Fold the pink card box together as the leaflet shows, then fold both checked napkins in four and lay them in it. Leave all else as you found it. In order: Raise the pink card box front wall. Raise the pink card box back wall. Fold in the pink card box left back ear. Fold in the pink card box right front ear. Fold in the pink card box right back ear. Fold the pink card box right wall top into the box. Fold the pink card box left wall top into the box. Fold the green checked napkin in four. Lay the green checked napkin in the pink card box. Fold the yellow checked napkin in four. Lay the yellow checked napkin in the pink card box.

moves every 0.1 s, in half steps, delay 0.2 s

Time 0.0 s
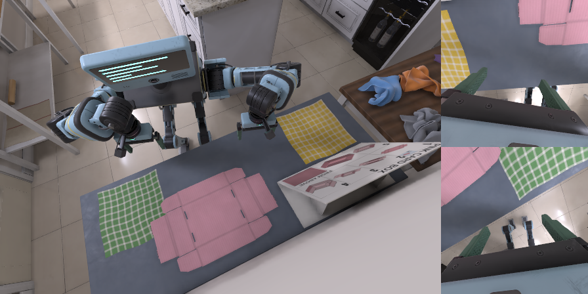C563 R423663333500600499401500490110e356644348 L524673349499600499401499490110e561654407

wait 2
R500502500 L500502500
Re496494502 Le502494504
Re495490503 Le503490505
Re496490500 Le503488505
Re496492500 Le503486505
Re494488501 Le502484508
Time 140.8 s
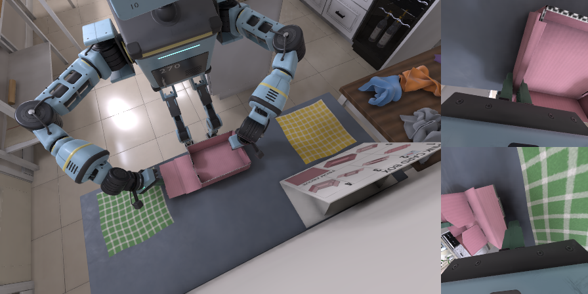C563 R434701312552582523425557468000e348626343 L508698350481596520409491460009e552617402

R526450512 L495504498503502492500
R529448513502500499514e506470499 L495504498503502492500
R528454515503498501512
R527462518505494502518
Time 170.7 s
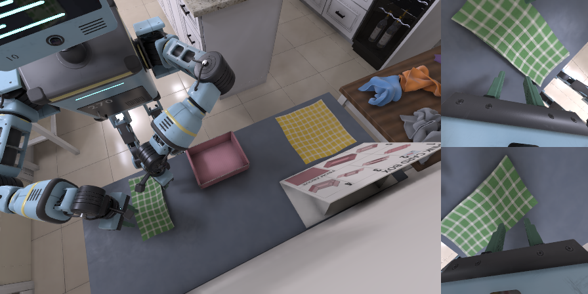C563 R410690275517598491498492400040e324639288 L431690307482598491425493566040e490608363

R492510529507470501500 L492510470496532497500
R493512530507470501500 L490512471496532496500e477516476
R495512531507468501500 L488514470496530496500e473510478
R497512530505470502500 L488514472497528495500
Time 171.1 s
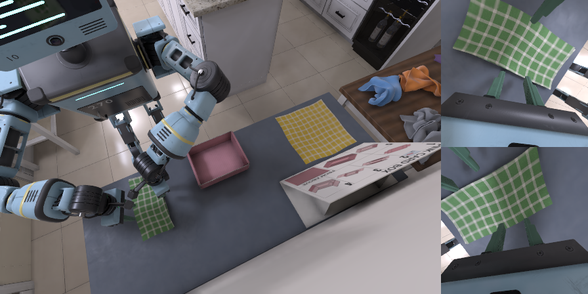C563 R407692281517598500521496402040e321639288 L429693300482598492443496582040e487612359

R501508520503482501500 L492508484498518496500
hold
R501500502
hold
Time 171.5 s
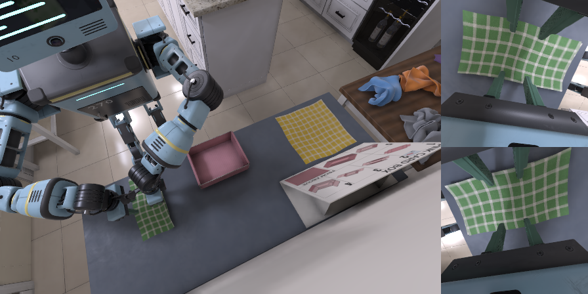C563 R407694287516599507540500408040e321641288 L427695295484599493460500592040e482615355

R500502500 L500502500
R499512498 L500514500
R497522499 L500524500
R496528502 L498528501
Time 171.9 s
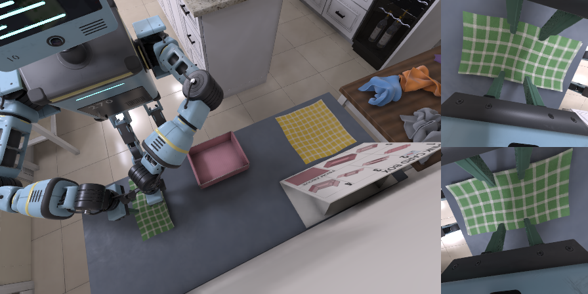C563 R407695287516598507540500408040e321641288 L427695295484599493460500592040e482615355

R496526502 L498526501
R498520501 L498520501
R500514500 L498514501
R500510500 L500512500
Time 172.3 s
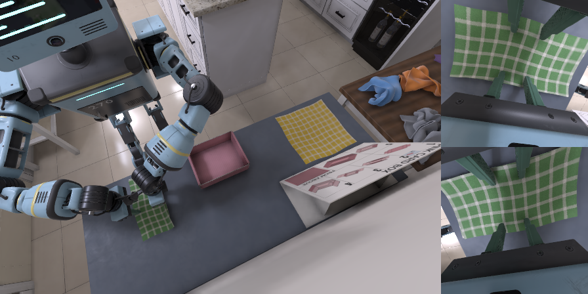C563 R406700287516598507540500408040e321644289 L427701295484599493460500592040e481618354

R500510500 L500510500
hold
hold
hold
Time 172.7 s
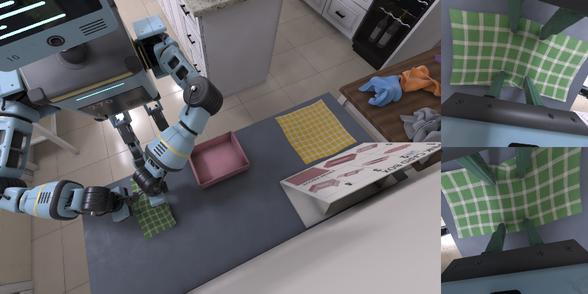C563 R406702287516598507540500408040e321645289 L427703295484599493460500592040e481620353

R500502500500500500490 L500504500500500500490
R500502500500500500490 L500504500500500500490
hold
R499502498500500500503 L501504502500500500503
R499502498500500500495 L501504502500500500494
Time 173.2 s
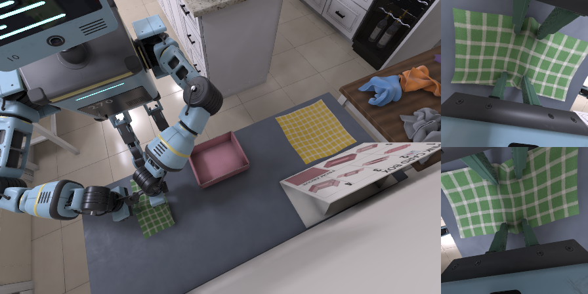C563 R406702287516598507540500408030e321645289 L426703295484599493460500592030e481620353

L500504500501500502490
L500504500
L500504500500500500503
R502502499500500500492 L500504500500500500495
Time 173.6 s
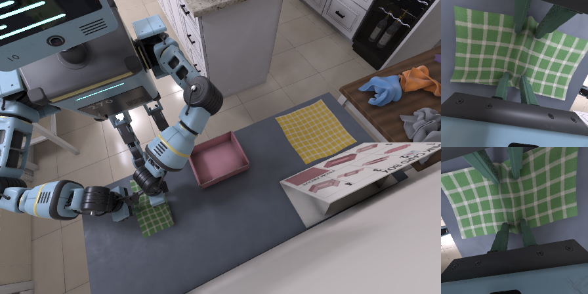C563 R406702287516598507540500408025e320645289 L426703295484598493460500592023e481620354

L500504500500500500490
R500502500500500500503
L500504500500500500503
hold
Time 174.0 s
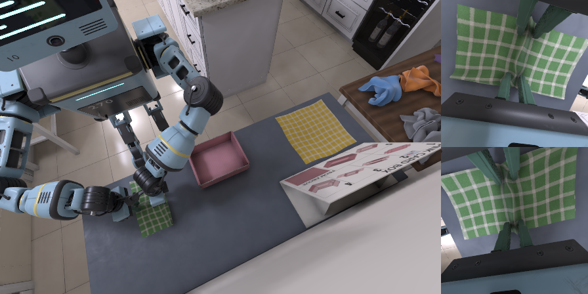C563 R406702287516598507540500408017e321645289 L426703295484598493460500592017e481620354

R502502499500500500490 L500504500502500499493
R500502500500500500490 L501504502502500499490
hold
R499502498500500500503 L500504500500500500504
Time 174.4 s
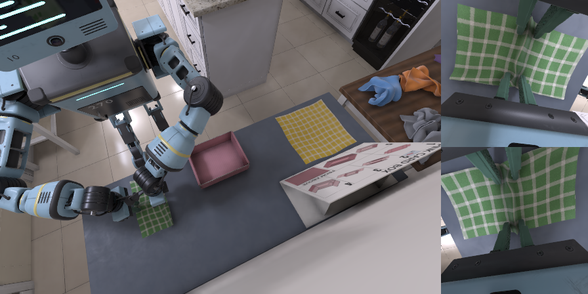C563 R406702287516598507540500408012e321645289 L426703295484598493460500592013e481620354

R501502497501500502497 L500504500500500500497
L500504500500500500494
R500502500500500500500
R500502500499500498503 L500504500500500500504
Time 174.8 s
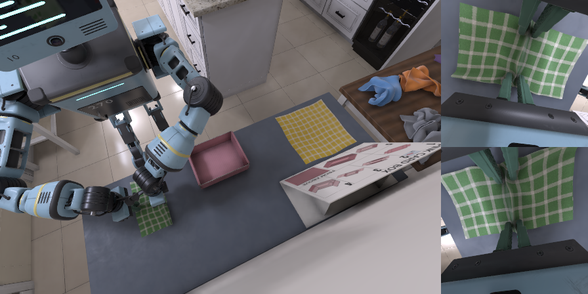C563 R406702287516598507540500408012e321645289 L426703295484598493460500592013e481620354

hold
L501504502
R500502500501500502495 L501504502500500500495
hold
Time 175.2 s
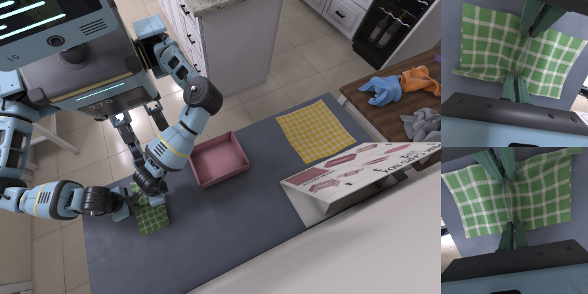C563 R406702287516598506540499408006e320645289 L426703295484598493460500592006e481620354

hold
hold
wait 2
R500492500 L501494502
R500482500 L501484502
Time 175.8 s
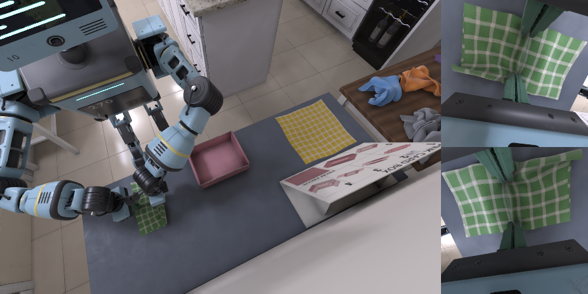C563 R406702287515599507540500408003e321645289 L426703295484598492460501592002e481620354

R502472499e498480496 L500474500e499480503
R500468500 L500468500e499476503
R500464500 L500464500
R500464500 L500462500
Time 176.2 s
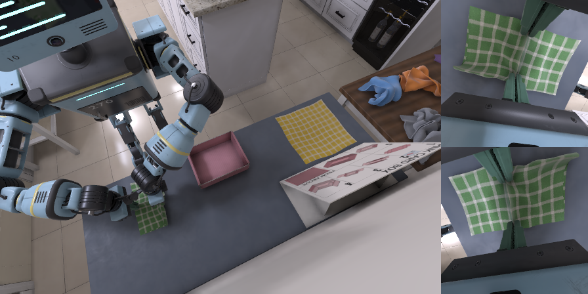C563 R406699287515599507540500408003e321643289 L426700295484598493460500592002e482618354

R502460499 L500460500
R500458500 L500458500
R500458500 L501458502
R500456500 L501458502e502474508
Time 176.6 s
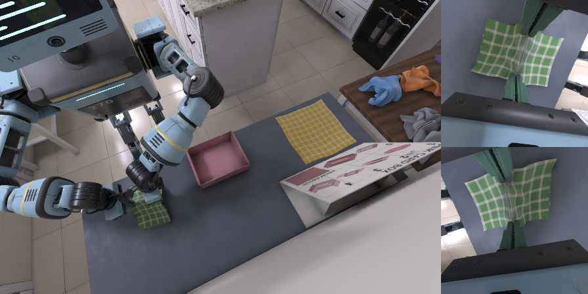C563 R406690287515599507540500408003e321639288 L426690295484598493460501592002e482613355

R500458500 L500458500e499472507
R500458500 L500458500
R500462500 L500462500
R502460499 L500462500
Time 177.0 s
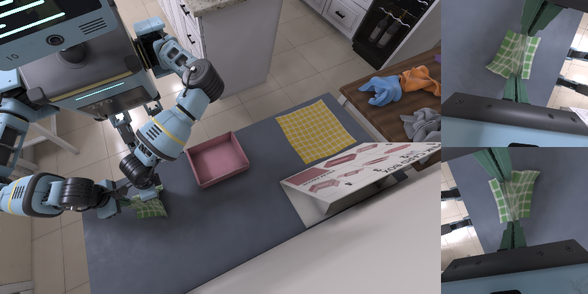C563 R406680287515599507540500408003e321634288 L426681296484598493460500592002e483608357

R500464500 L500464500
R500468500 L500466500
R500474500 L500472500
R500478500 L500478500
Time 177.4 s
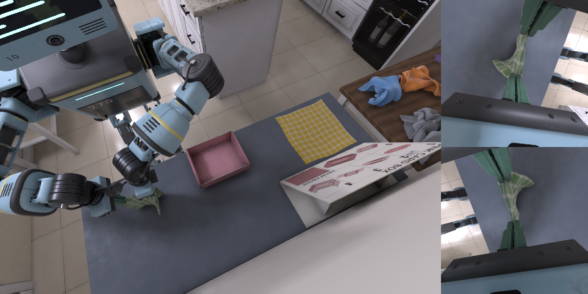C563 R406672287515599507540500408003e321631287 L426673296484598493460500592002e483604358

R500486500 L500488500
hold
hold
hold
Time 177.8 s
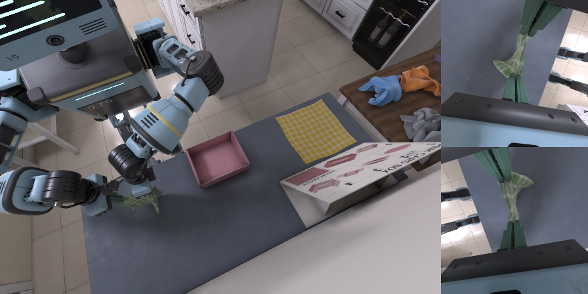C563 R406668287515599507540500408003e322628287 L426669296484598493460500592002e483602359

hold
hold
hold
hold
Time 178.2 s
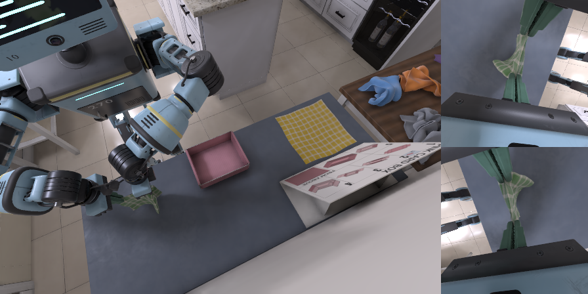C563 R406668287515599507540500408003e322628287 L426669296484598493460500592002e483602359

hold
hold
hold
hold
